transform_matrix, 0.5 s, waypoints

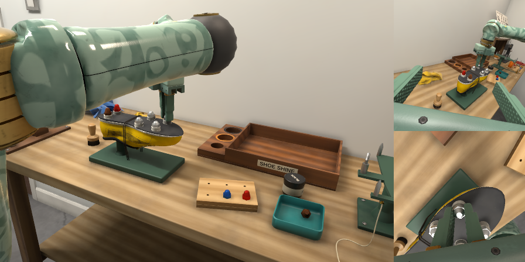R 581 -59 917, 1 -1 -100, -40 -92 0, 17. L 348 337 1055, 75 -65 -7, -65 -76 -1, 110. Base. Camera -1 -551 1189, 76 52 -38, 57 -82 3
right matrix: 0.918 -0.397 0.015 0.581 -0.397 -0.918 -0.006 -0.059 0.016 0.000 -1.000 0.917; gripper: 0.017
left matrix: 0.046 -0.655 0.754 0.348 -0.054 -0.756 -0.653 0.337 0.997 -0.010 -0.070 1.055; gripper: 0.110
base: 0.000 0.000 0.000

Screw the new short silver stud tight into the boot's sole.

right matrix: -0.015 -1.000 0.014 0.580 -1.000 0.015 -0.002 -0.059 0.002 -0.014 -1.000 0.917; gripper: 0.000
left matrix: 0.046 -0.655 0.755 0.348 -0.054 -0.756 -0.652 0.336 0.997 -0.010 -0.070 1.055
